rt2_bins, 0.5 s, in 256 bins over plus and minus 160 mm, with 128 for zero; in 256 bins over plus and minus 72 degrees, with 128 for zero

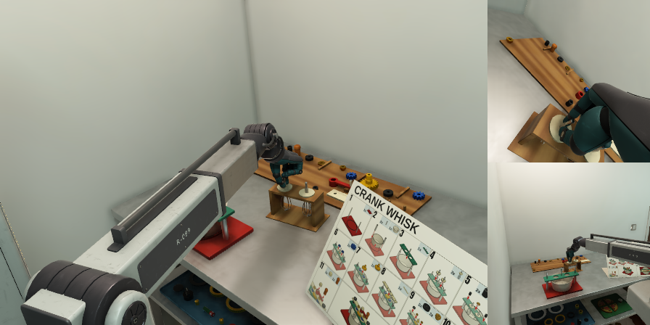R 692 400 972, 0 0 -100, 93 36 0, 0, tips 15 40 121, 16 59 122, 6 35 82, -8 30 73, -17 31 65. Base. Camera 12 -619 1701, 42 78 -47, 84 -53 -11

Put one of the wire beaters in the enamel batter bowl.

0 128 128 135 128 128 128 255 128 129 128 128 128 128 127 128 124 128 127 124 128 128 124 128 128 128
